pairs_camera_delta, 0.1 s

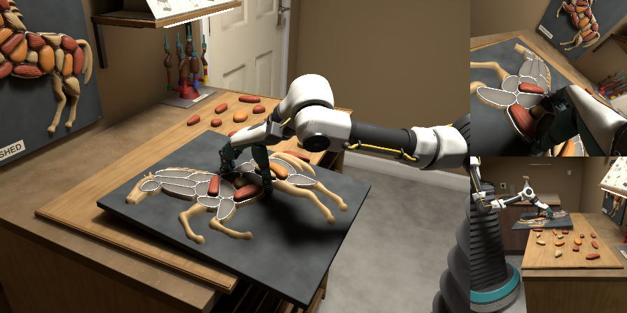R 19 44 809, -7 85 52, -86 -31 40, 88, tips 15 -9 124, 19 96 127, 4 90 125, -12 92 122, -28 96 107. Base. Camera 471, -1 -88 -47

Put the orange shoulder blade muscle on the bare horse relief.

position x=-16 y=-2 z=+6 rotation rx=-0.2 ry=-0.2 rz=-0.5 grip=-15 thumb thumb_x=+1 thumb_y=+54 thumb_z=-1 index index_x=+2 index_y=-21 index_z=+3 middle middle_x=+0 middle_y=-10 middle_z=-1 ring ring_x=+0 ring_y=+2 ring_z=+0 little little_x=+0 little_y=+0 little_z=+0 | base forward=+0 left=+0 turn_left=+0.0
